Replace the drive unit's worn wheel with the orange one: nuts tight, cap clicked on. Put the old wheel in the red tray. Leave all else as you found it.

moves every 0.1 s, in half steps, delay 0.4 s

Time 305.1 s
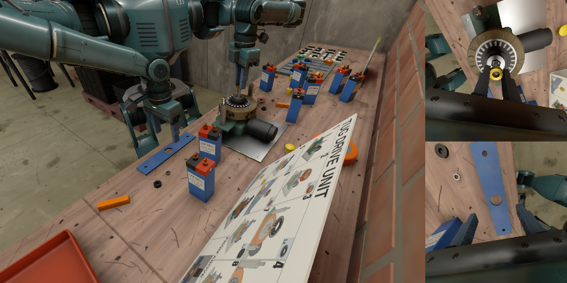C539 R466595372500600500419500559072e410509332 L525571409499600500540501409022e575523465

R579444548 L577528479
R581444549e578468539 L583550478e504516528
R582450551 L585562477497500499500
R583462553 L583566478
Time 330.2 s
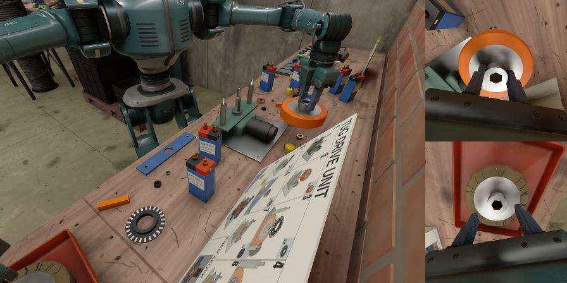C539 R428593269500600500404500528072e389526332 L574577388500600500518500402039e574526462

R567534573 L437450527500538500500
R566540571 L439450526500538500500
R566542571 L439452526500536500500
R565542569 L439454526500536500500
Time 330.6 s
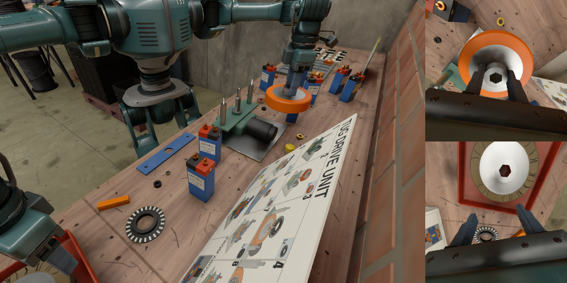C539 R439590281500600500404500528072e385522333 L560567394500600500490500400039e575522467

R559538563 L439460526500536500500
R546530552e528504494 L439470526500536500500
R532522537 L437488527501536502500e499492494
R521512523 L441506525501536502500e500494496
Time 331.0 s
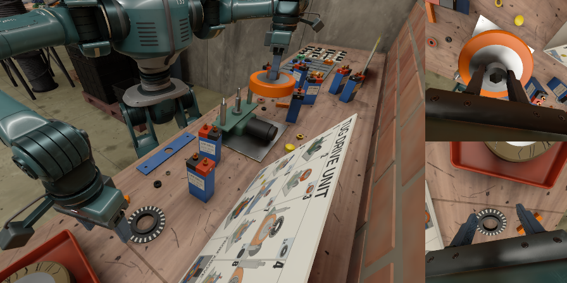C539 R454599297500600500404500528072e388524333 L547558400501600500463500407039e575518468

R510506510 L446518522500532500500
L456522519500526500500
L468516513500518500500
L480508509500512500500
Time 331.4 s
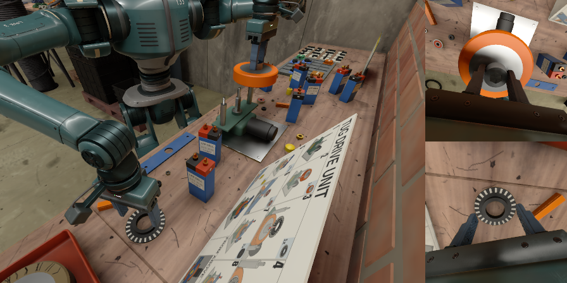C539 R463605307500600500404500528072e394525331 L534554405500600500439500421039e574516467

L490500503
hold
hold
hold
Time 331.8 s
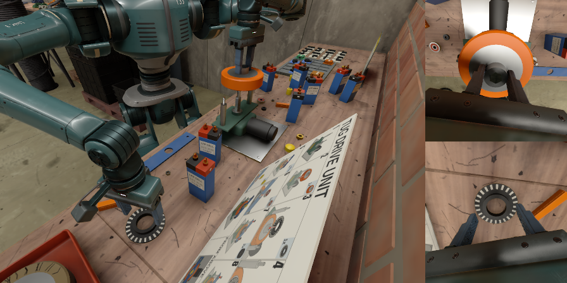C539 R464605308500600500404500528072e395526331 L526559409500600500426500433039e574517465

hold
R500504500 L500498500
R500512500 L499500498
R498518501 L499504498
R498522501 L501506497
R498522501 L500510500
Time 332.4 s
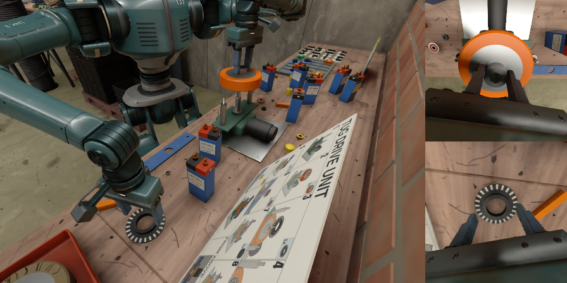C539 R464605308500600500404500528072e395526331 L525559409500600500425500434039e574517465

R500520500 L500514500
R500514500 L500516500
R500508500500500500460 L500518500
R500502500500500500460 L500520500
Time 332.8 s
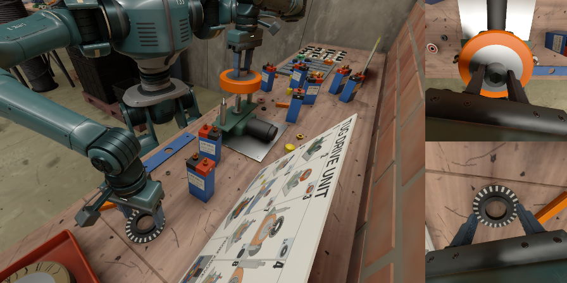C539 R464610308500600500404500528072e396527331 L525561409500600500425500434039e574518465

R500500500500500500460 L498522501
R500500500498500501460 L500524500
R500500500498500501490 L498524501
R498500501500500500490 L500520500
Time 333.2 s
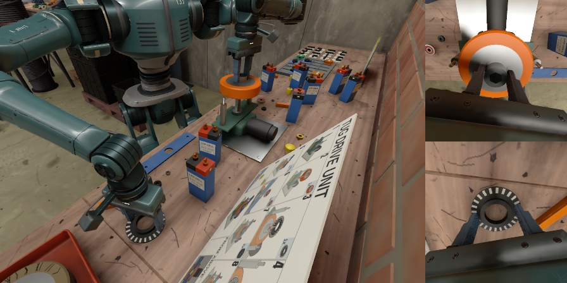C539 R464612308500600500404500528063e397529331 L525566409500600500425500434039e575520465

R498500501500500500490 L500516500
L500510500
L500504500
hold
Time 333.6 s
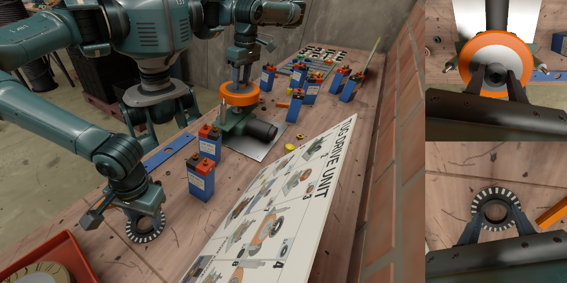C539 R464612308499600500404500528055e397529331 L525572409500600500425500434039e575524465

hold
hold
L500498500
L500500500
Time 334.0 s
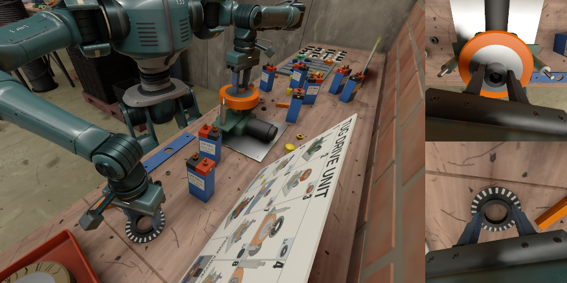C539 R464612308499600500404500528055e397529331 L525575409500600500425500434039e575525466

L500506500
L500512500
L501520502
L501522502
L500524500
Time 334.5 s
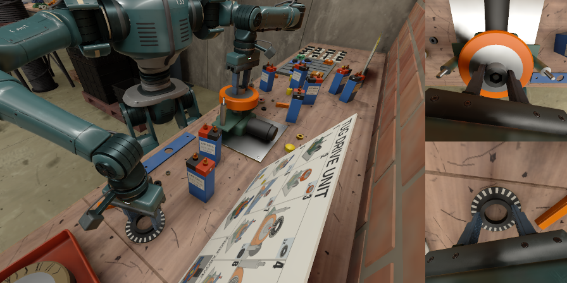C539 R464612308499600500404500528055e397529331 L525576409500600500425500434039e575526465

L500522500
L501520502
L501516502
L501510502
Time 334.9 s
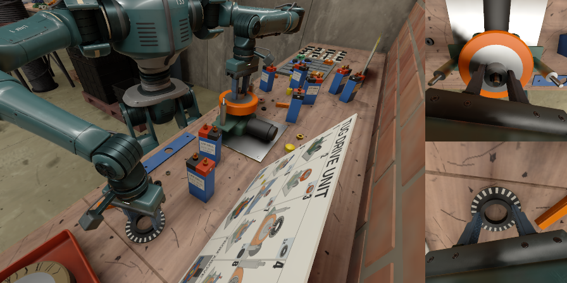C539 R464612308499600500404500528055e397529331 L525582409500600500425500434039e575528466

L501512502
R502500499
hold
hold
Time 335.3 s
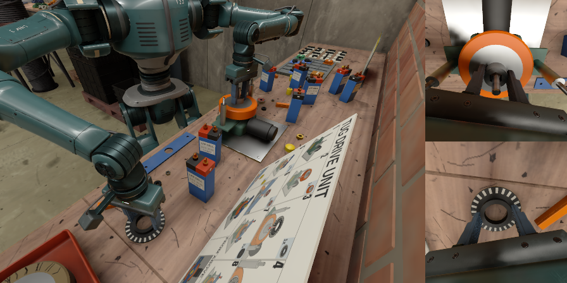C539 R464612308500600500404500528055e397529331 L525585409500600500425500434039e575530466

R502492499 L501504502
R502482499 L499502503501500502515
R500464500 L499500503
R500446500
R500426500
R501410502502500499500 L500500500
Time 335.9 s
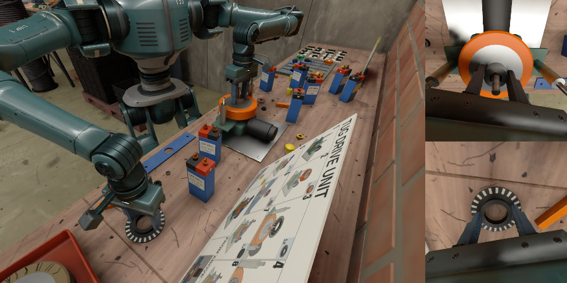C539 R464612308499600500404500528055e397529331 L525585409500600500425500434039e575530466

R503402505
R506404511500500500500 L500498500
R515414524 L500492500
R525428541 L500484500
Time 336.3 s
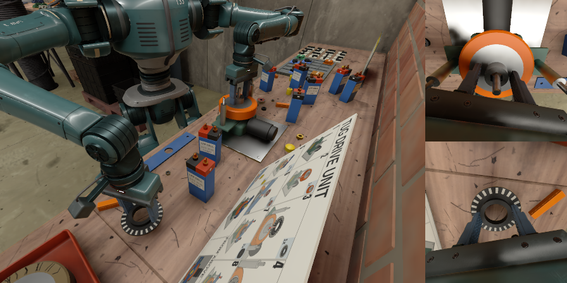C539 R464601308500600500404500528055e394524331 L525585409500600500425500434054e575530466

R537442560e519468501 L500470500
R546454573e530470500 L501456502
R551462582e538474500 L501442502
R553466585e546476500 L502436499500500500486
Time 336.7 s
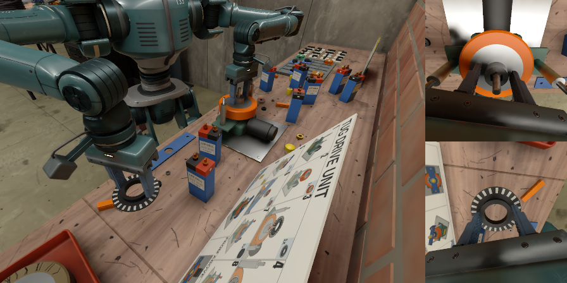C539 R465580311500600500404500528055e392517332 L525585409500600500425500434054e575530466

R553474585e548478501 L513442495
R554480587 L532454492500502500500
R555488589 L556470486
R556492590 L578484480500502500500
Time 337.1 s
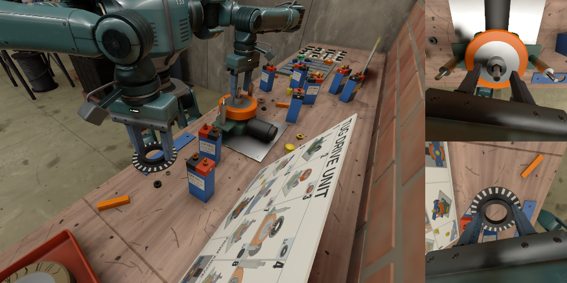C539 R474569326500600500404500528055e398511332 L525576409500600500425500434054e575526466

R556496590 L591500475500502500500
R555500589 L598516474500504500500e503506526
R555502589e576486523 L596534475e501508518
R556500590 L593546475499502498500
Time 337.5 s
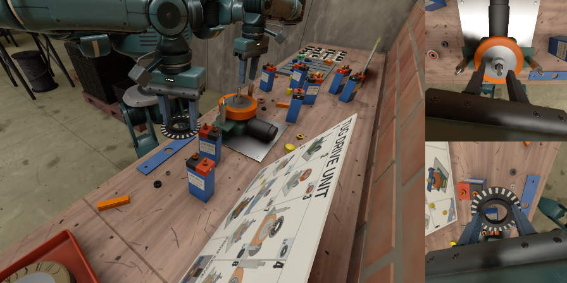C539 R486565345499600500404500528055e411506333 L532565407500600500424500435040e575522468

R557498592 L590556474497504499500
R556498590 L589564475
R556500590 L585568477499502498500
R556500590 L581570477499504498500
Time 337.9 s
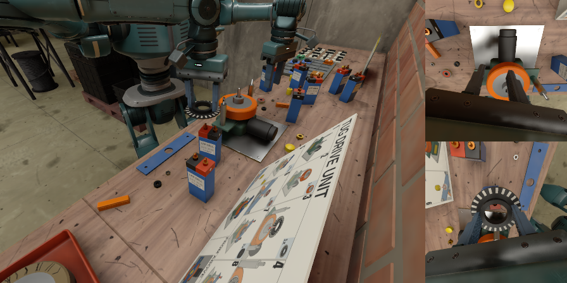C539 R498565365499600500404499528055e427504336 L552568402499600501423500436040e575523473

R555502589 L566576480
R554504587 L550584484499502498500
R549506578 L528584489499502498500
R539508563 L513576495499502498500
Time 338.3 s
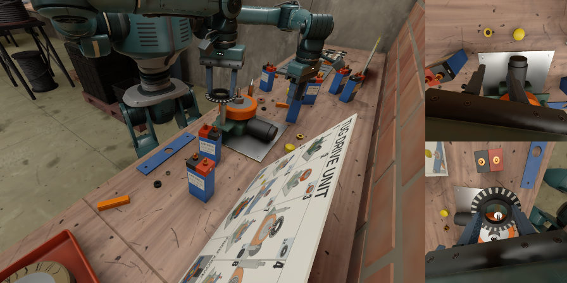C539 R510565385499600500404499529055e445502345 L572581397499600500422500438040e575528472

R527508545 L504556498
R517508527 L502536499499502498500
R508504511 L499518498
hold
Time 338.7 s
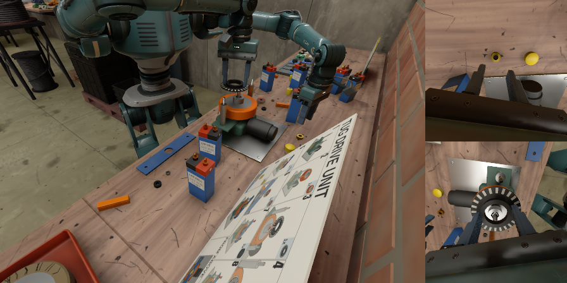C539 R521566404499600499404499528055e461503358 L583598394499600500420500440040e574534468

hold
hold
hold
hold
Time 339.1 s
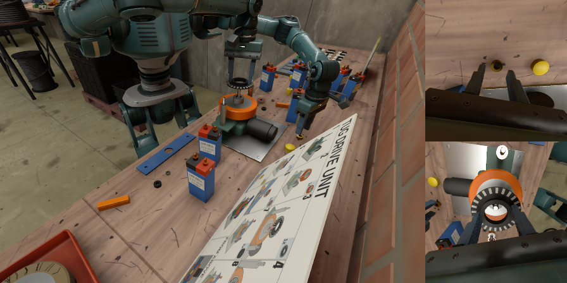C539 R525567411500600500404500528055e466504363 L584607393500600500419500441040e574538467

R499500498
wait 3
R500504500e498494501 L500504500
R500506500 L499512498
R500510500 L499520498
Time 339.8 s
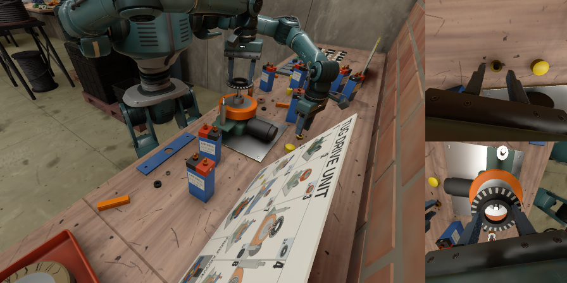C539 R525567410500600500404500528055e466504363 L584607393500600500419500441040e574538467

R501514502 L500522500
R501518502502500499500 L500522500
R500520500 L500520500
R499522498 L500516500
R500522500 L500508500501500502460
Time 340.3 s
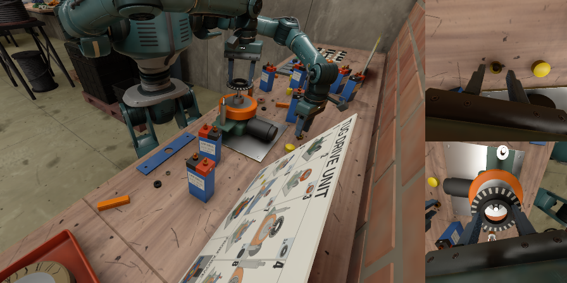C539 R525568410500600500404500528055e466504363 L583610393500600500419500441040e574539466

R501524502
R500526500 L500500500
R500526500
R500528500
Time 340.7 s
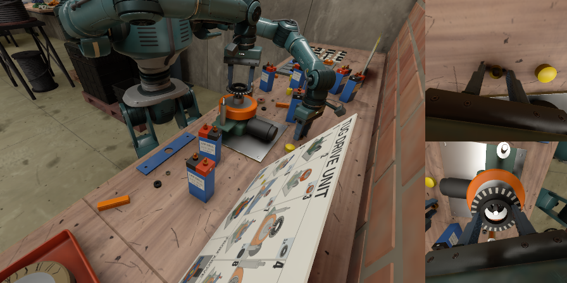C539 R525573410500600500404500528055e466506363 L583614393500600500419500441040e573541466

R500528500
R500528500
R498528501
R498526501
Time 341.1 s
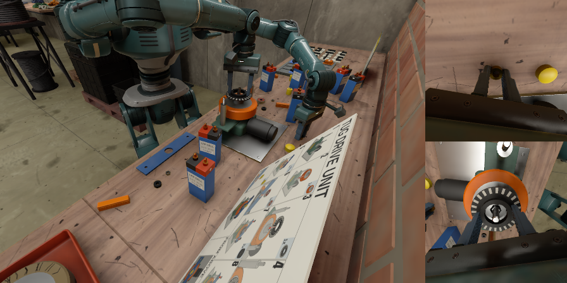C539 R525578411500600500404500528055e467509363 L583614393499600500419500441022e573541465

R498520501
R500516500
hold
L502502499
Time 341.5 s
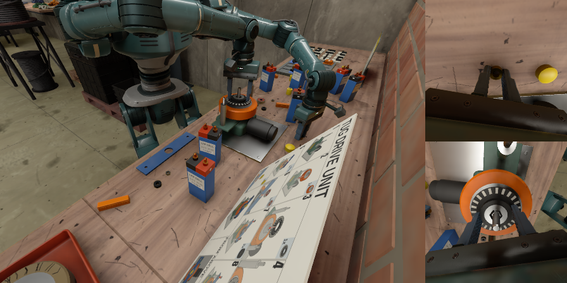C539 R525583411501600500404500528055e468512363 L583614393499600500419500441022e573541465

hold
hold
hold
hold
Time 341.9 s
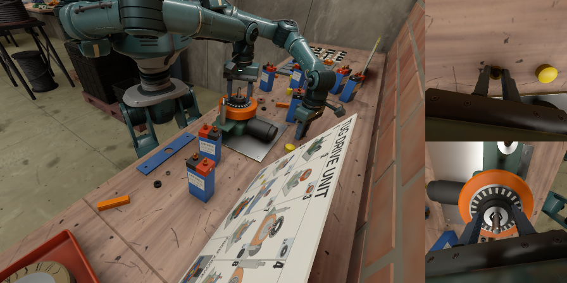C539 R525584411500600501404500528055e468512363 L583614393500600500419500441022e573541465

hold
L502502499
hold
hold
R498508501 L502502499
R498504501498500501515
R498502501
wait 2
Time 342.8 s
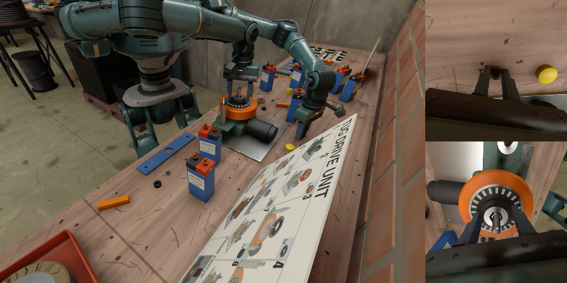C539 R525584411500600501404500528055e468512363 L583614393499600500419500441021e573541465

hold
hold
hold
hold
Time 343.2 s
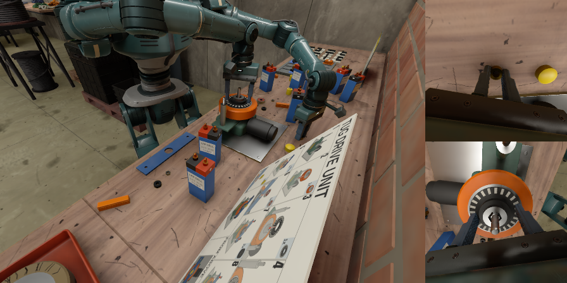C539 R525585411500600500404500528070e468512363 L584614393499600500419500441021e573541465

R502498499 L500500500
R502492499 L500494500
R500484500 L500482500
R498470501 L500462500
R498456501 L500442500
R499444498 L494422501e507464512
R498436496502500499494 L486410503e507458517
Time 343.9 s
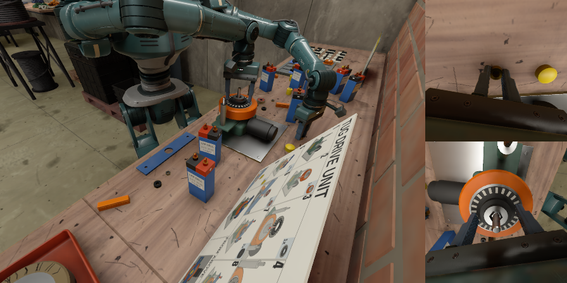C539 R525583411500600500404500528070e468512363 L584614393499600501419500441021e573541465

R486438492 L468410508
R470448482500502500500 L450414513
R449462469500506500500 L433424518
R431474456500510500500 L421430522
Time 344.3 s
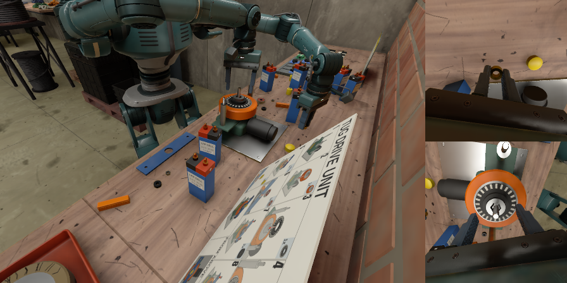C539 R525573410500600500404500529069e467507363 L583600393500600500419500441021e574536467

R418490449500510500500 L415434523
R413504445498510501500 L410438524
R413520445499512503500e419498446 L409448525
R413534445501512502500e416504450 L404458525
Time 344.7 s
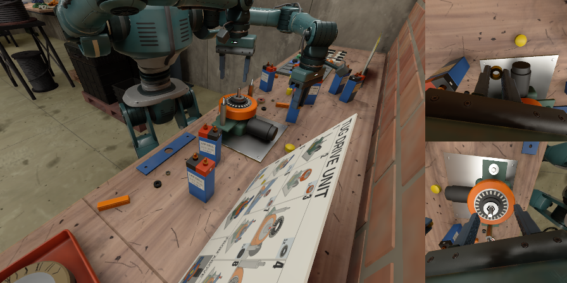C539 R517563405501600500405500531064e460501357 L571582396500600500419500441021e575528471

R418546449500510500500 L400472525
R420556450500510500500 L398488526
R423560451499512503500 L409502525
R424562452499512503500 L422508520e497492474
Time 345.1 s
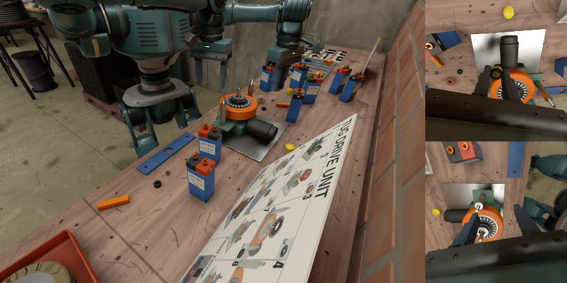C539 R498565393501600500408500539064e443499345 L552569402500600500420500441021e575524473

R425564454500510500500 L444510514e497496479
R431568458500510500500 L466510509
R444574464501512502500 L484508504
R462580475501512502500e467540493
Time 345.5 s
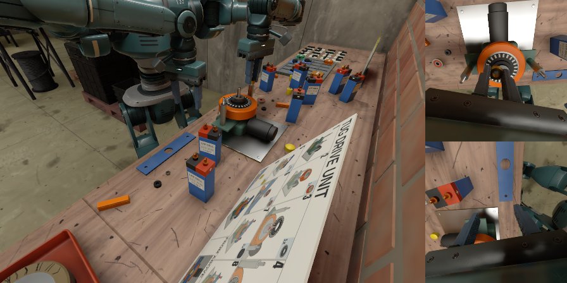C539 R481577382500600500412500547064e425504336 L532567407500600500420500441021e575522469

R476582486498510501500e491542496
R490576494498508501500e507540496
R496556497500506500500
R499536498
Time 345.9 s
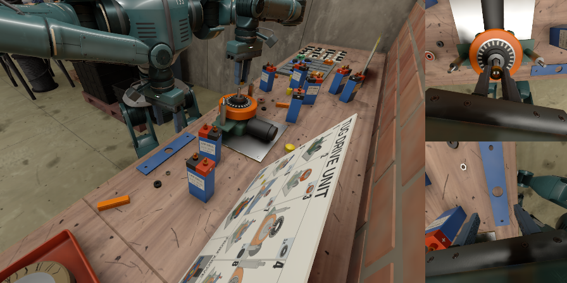C539 R468592373500600501416500554064e409513331 L525568409499600500420499441021e575522465

R500516500
hold
hold
hold
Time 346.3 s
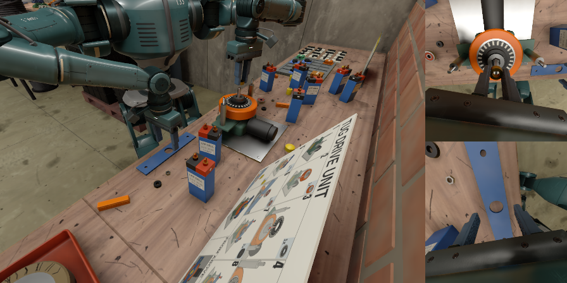C539 R465606372500600501419500559064e408521331 L525568409499600500420499441021e575522465

R500500500
hold
L497498499
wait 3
R501506502500502500500 L500504500
R501514502 L501506502501500497500
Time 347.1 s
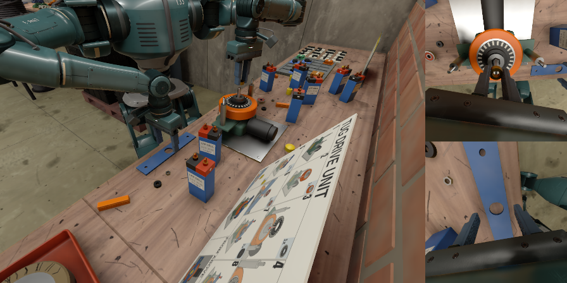C539 R465608372500600500419500558064e409523331 L525568409499600500420499441021e575522465

R500522500 L501510502
R500526500498500501500 L498514501
R500520500 L498518501
R500512500500502500460 L500518500
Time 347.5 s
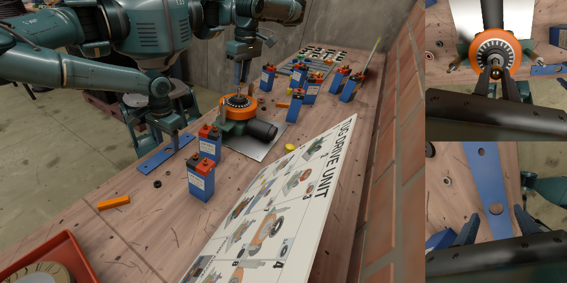C539 R465609372500600500419500559064e409523331 L525569409499600500420499441021e575522465

R500504500500502500460 L500520500
R500502500500500500460 L500524500
R500500500500498500460 L503526501
R500500500500500500490 L502526499
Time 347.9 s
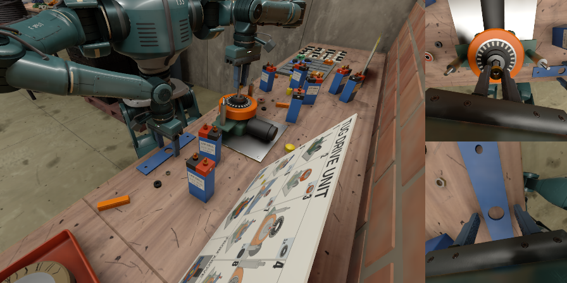C539 R466613372500600500419500559064e410526331 L525572409500600500419500441021e575523465

R500500500500500500490 L502524499
R500500500500500500490 L502520499
L502514499
L502508499
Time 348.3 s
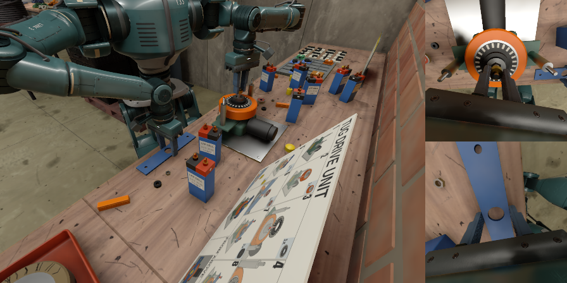C539 R465614372500600500419500559048e411526331 L525577409500600500419500441021e575526465

L502504499
hold
hold
L502502499
